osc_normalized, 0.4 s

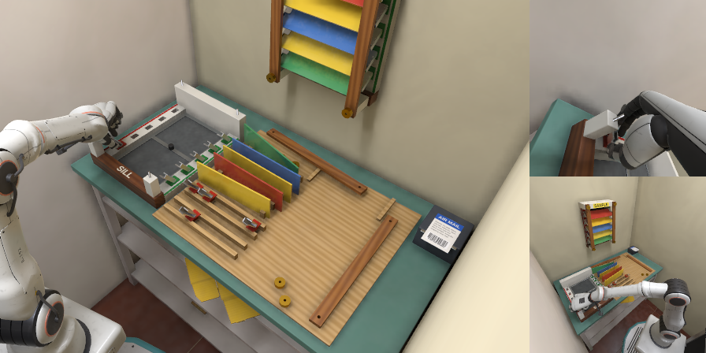R 653 265 77, 37 -3 -93, 58 79 21, 24, tips 21 44 177, 33 90 178, 9 89 178, -14 58 87, -31 56 80. Base. Camera -129 -638 1034, 64 28 -72, 42 -91 2

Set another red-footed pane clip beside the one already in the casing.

[0.001, 0.000, 0.018, 0.000, 0.000, 0.000, 0.63, 0.000, 0.000, 0.000, 0.000, 0.000, 0.000, 0.000, 0.000, 0.000, 0.001, 0.003, 0.018, 0.004, -0.002, 0.022, 0.000, 0.000, 0.000]
